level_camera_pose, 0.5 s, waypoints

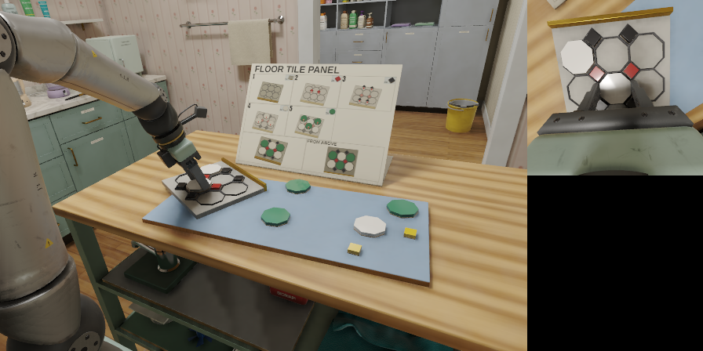R -184 364 717, 29 94 19, 57 -1 -82, 57. Camera 411, -3 45 89, 100 7 0
R454591429529594519557499418057

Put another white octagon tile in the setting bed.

R454592429529594519557500418072
